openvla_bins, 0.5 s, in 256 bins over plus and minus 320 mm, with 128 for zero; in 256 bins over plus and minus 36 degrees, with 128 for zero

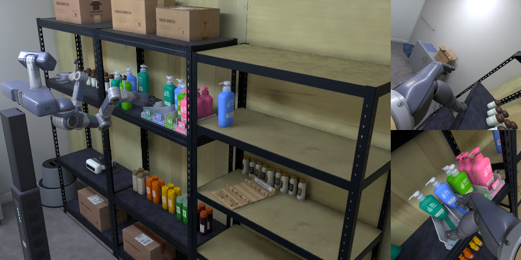R -286 -188 2290, 16 1 99, 98 12 -16, 77, tips 15 1 125, 21 93 126, 4 92 126, -13 94 122, -27 91 108. L -895 -380 2737, -21 -14 97, 98 -8 20, 96, tips 13 5 124, 22 -110 122, 4 -114 124, -13 -113 120, -29 -106 101. Base. Camera 1139, 0 -93 -37

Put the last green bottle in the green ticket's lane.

108 117 164 142 66 102 205 128 128 128 128 128 128 128 128 128 128 128 128 128 128 128 128 128 128 128 128 128 255 128 128 128 128 128 128 128 128 128 128 128 128 128 128 128 128 128 128
